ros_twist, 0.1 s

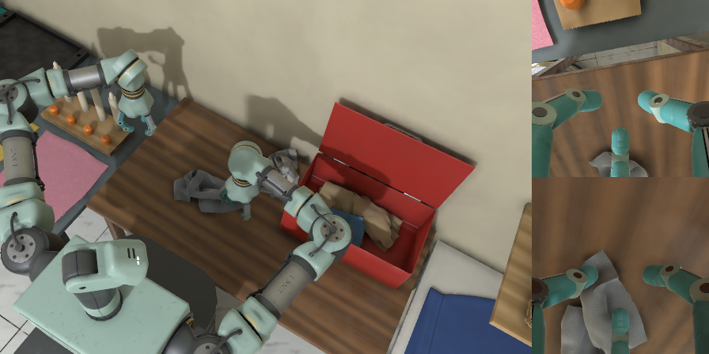R 483 -38 39, 0 0 -100, -97 23 0, 48, tips 0 -32 147, 28 16 146, -28 16 146. L 517 330 106, 0 0 -100, 94 33 0, 40, tips 0 28 147, 24 -14 146, -24 -14 147. Base. Camera -84 -304 1232, 49 18 -85, 49 -87 10

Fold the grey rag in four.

right_twist: {linear: {x: -0.007, y: -0.003, z: -0.056}, angular: {x: -0.03, y: 0.00, z: -0.09}}
right_gripper: {position: 0.048}
right_thumb: {thumb_x: 0.000, thumb_y: 0.000, thumb_z: 0.000}
right_index: {index_x: 0.000, index_y: 0.000, index_z: 0.000}
right_middle: {middle_x: 0.000, middle_y: 0.000, middle_z: 0.000}
left_twist: {linear: {x: 0.000, y: 0.000, z: 0.000}, angular: {x: 0.00, y: 0.00, z: 0.00}}
left_gripper: {position: 0.040}
left_thumb: {thumb_x: 0.000, thumb_y: 0.000, thumb_z: 0.000}
left_index: {index_x: 0.000, index_y: 0.000, index_z: 0.000}
left_middle: {middle_x: 0.000, middle_y: 0.000, middle_z: 0.000}
cmd_vel: {linear: {x: 0.000, y: 0.000}, angular: {z: 0.00}}
